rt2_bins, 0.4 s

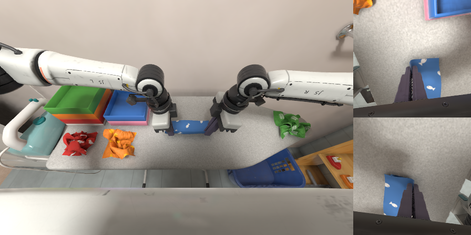R 375 -129 909, 0 19 -98, -100 0 0, 3. L 375 24 907, 0 -14 -99, 100 0 0, 3. Base. Head 0 55. Camera 142 0 1344, 57 0 -82, 0 -100 0

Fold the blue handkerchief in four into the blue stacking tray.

0 111 128 125 128 128 128 255 111 128 125 128 128 128 243 128 128 128 128 128
